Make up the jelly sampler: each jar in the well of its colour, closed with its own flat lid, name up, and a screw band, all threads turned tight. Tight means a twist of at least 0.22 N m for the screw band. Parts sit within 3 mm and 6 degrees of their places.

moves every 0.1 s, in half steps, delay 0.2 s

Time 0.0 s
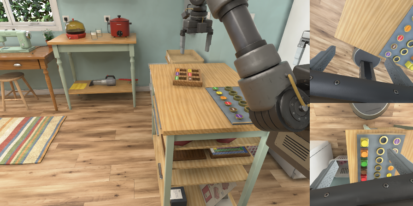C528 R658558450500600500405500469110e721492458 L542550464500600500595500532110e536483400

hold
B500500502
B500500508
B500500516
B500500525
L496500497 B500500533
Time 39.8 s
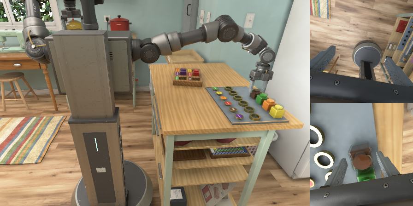C528 R648621508500600500600500509065e583530498 L361550602500600500600500505110e338483542

hold
R498500501
hold
R500500500500500500472
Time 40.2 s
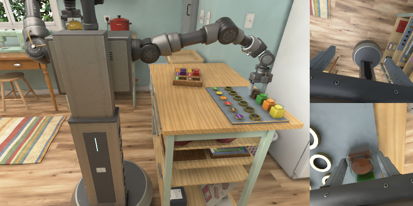C528 R648624508500600500600500509065e583533497 L361550602500600500600500505110e338483542

hold
hold
hold
hold
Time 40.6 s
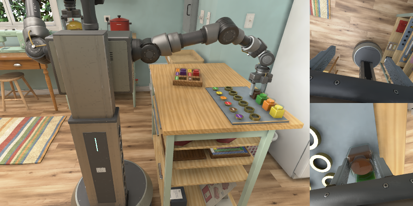C528 R648624508500600500600500509049e583533497 L361550602500600500600500505110e338483542

hold
R500484500
R500456500
R484438512
R453440532
R426458553500502500500
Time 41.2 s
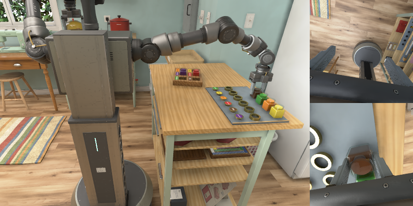C528 R649621508500600500600500509049e583531497 L361550602500600500600500505110e338483542

R409474563500506500500e476438478
R404488568501508502500
R403492570501508502500
R405494569501510502500
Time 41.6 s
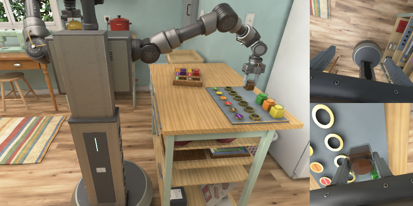C528 R637612517501600499600499508049e578517495 L361550602500600500600500506110e338483542

R405494569501510502500
R405496569501510502500
R403498570500508500500
R402498569500508500500
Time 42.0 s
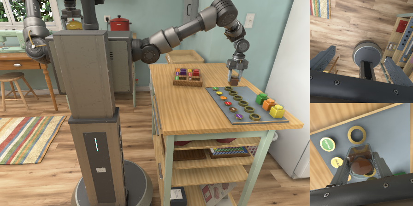C528 R618611531500600500600500501049e575511493 L361550602500600500600500505110e339483542

R404498568501508502500
R405498569501510502500
R403500570500510500500
R403500570500510500500
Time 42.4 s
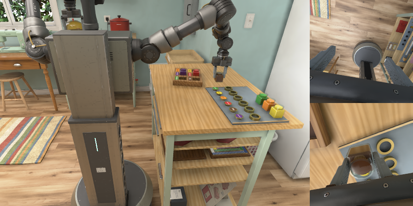C528 R599611545500600500600500496049e574509496 L361550602500600500600500505110e339483542

R403502570501508502500
R415504562501508502500
R431508550501506502500
R453506532501506502500
